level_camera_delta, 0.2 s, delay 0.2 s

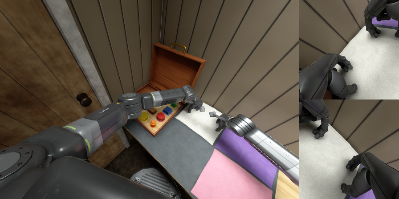R 414 593 302, 0 100 0, 55 0 84, 43, tips 15 18 124, 24 76 126, 6 76 125, -10 40 66, -21 39 59. L 294 593 422, 0 100 0, -89 0 -45, 42, tips 15 -18 124, 24 -75 125, 6 -75 125, -10 -41 66, -22 -39 60. Base. Head 18 48. Camera 1430, 0 75 66, 100 1 0

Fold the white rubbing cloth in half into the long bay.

R500506500500500500499t500500500i500500500m500500500r500500500l500500500 L499505499500500500499t500500500i500500500m500500500r500500500l500500500 B500500500
